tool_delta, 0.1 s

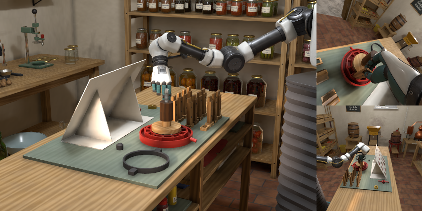R 29 488 1679, -1 100 -1, 10 -1 -99, 6, tips 15 36 124, 24 57 126, 6 57 125, -10 43 56, -22 42 51. Base. Camera 639, 0 29 96, 100 0 0

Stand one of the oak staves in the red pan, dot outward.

R500500493500500500505t500497500i500503500m500504500r500500500l501499501 B500500500
